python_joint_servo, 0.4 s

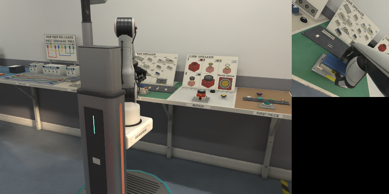R joints -28 -11 133 -43 29 44, 505 197 60, 5 1 -100, 99 9 5, 36, tips 20 27 165, 22 107 167, 9 63 93, -14 60 81, -32 58 74. Torso joints 350. Base. Camera -1022 -699 493, 85 45 -29, 47 -88 0
arm.servo_j([-0.491, -0.192, 2.315, -0.758, 0.502, 0.773])
arm.gripper.move(0.036)
arm.move_thumb(0.020, 0.027, 0.165)
arm.move_index(0.022, 0.107, 0.167)
arm.move_middle(0.009, 0.063, 0.093)
arm.move_ring(-0.014, 0.060, 0.081)
arm.move_little(-0.032, 0.058, 0.074)
torso.move(0.350)
base.move(0.000, 0.000, 0.000)

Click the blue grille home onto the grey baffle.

arm.servo_j([-0.462, -0.259, 2.270, -0.640, 0.597, 0.572])
arm.gripper.move(0.037)
arm.move_thumb(0.021, 0.027, 0.165)
arm.move_index(0.021, 0.107, 0.168)
arm.move_middle(0.009, 0.061, 0.105)
arm.move_ring(-0.014, 0.058, 0.091)
arm.move_little(-0.029, 0.054, 0.083)
